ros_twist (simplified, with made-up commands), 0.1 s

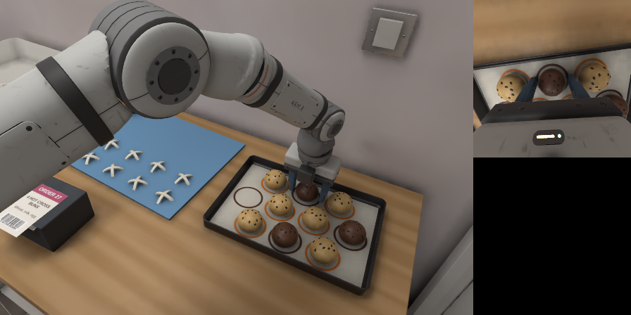R 750 -249 20, 17 0 -99, 1 -100 0, 64. Base. Camera 182 -363 558, 68 37 -63, 50 -86 4

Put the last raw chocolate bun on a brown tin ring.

twist: {linear: {x: 0.003, y: 0.000, z: 0.137}, angular: {x: 0.00, y: 0.00, z: 0.00}}
gripper: {position: 0.064}
cmd_vel: {linear: {x: 0.000, y: 0.000}, angular: {z: 0.00}}
